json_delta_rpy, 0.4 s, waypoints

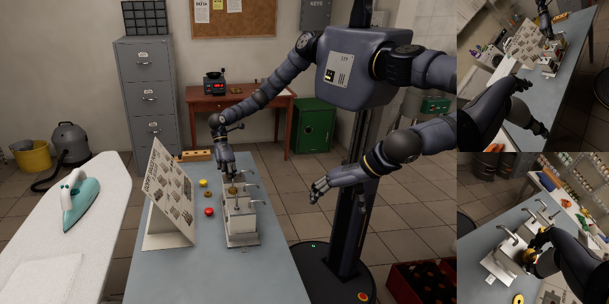R 500 -137 153, -1 0 -100, 12 99 -1, 26, tips 14 26 124, 24 68 125, 6 67 125, -10 40 60, -21 40 54. L 420 381 327, 0 0 -100, -57 82 0, 96, tips 15 12 123, 21 -106 124, 4 -106 125, -13 -107 122, -28 -104 102. Base. Camera 934 839 807, -36 -81 -46, -91 41 -2

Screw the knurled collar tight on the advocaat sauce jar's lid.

{"right": {"position": {"x": -0.7, "y": 0.0, "z": -0.3}, "rotation": {"roll": 0.3, "pitch": -0.1, "yaw": -35.2}, "grip": 0.11, "thumb": {"thumb_x": 4.1, "thumb_y": 21.8, "thumb_z": -6.9}, "index": {"index_x": -1.9, "index_y": -11.9, "index_z": -3.1}, "middle": {"middle_x": -0.1, "middle_y": -10.0, "middle_z": -4.0}, "ring": {"ring_x": 0.0, "ring_y": 0.9, "ring_z": -2.8}, "little": {"little_x": -0.1, "little_y": 1.2, "little_z": -3.1}}, "left": {"position": {"x": -0.1, "y": 0.1, "z": 0.1}}, "base": {"forward": -0.1, "left": 0.0, "turn_left": 0.0}}
